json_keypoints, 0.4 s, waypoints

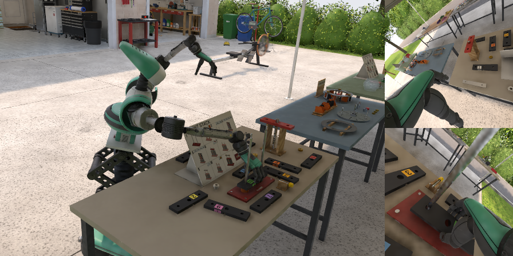R 635 -425 56, 2 4 -100, 77 -64 -1, 50, tips 15 17 124, 21 82 126, 4 81 126, -12 80 121, -28 78 109. L 459 231 417, 0 0 -100, -100 0 0, 96, tips 15 12 123, 21 -106 124, 4 -106 125, -13 -107 122, -28 -104 102. Base. Camera 151 -1915 907, 11 92 -37, 99 -9 5
{"right": {"points": [632.4, -430.2, 175.7, 607.9, -402.8, 56.2, 661.9, -447.3, 55.4], "thumb": [15.0, 17.0, 124.3], "index": [20.6, 82.5, 125.8], "middle": [3.8, 81.4, 125.7], "ring": [-12.3, 79.9, 121.3], "little": [-27.6, 78.3, 109.4]}, "left": {"points": [459.2, 231.3, 536.6, 401.0, 231.2, 416.6, 517.0, 231.3, 416.5], "thumb": [15.1, 12.0, 123.1], "index": [21.1, -105.7, 124.2], "middle": [4.0, -106.2, 125.3], "ring": [-12.5, -106.9, 121.5], "little": [-28.1, -104.4, 102.2]}, "base": [0.0, 0.0, 0.000]}

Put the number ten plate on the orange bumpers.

{"right": {"points": [631.1, -430.0, 170.6, 612.7, -407.5, 51.0, 655.0, -442.4, 50.5], "thumb": [15.0, 45.1, 117.3], "index": [20.5, 66.6, 123.8], "middle": [4.8, 70.5, 123.7], "ring": [-11.3, 76.0, 121.3], "little": [-27.5, 78.2, 109.4]}, "left": {"points": [457.9, 232.5, 536.7, 400.0, 232.2, 416.6, 516.0, 232.3, 416.7]}}
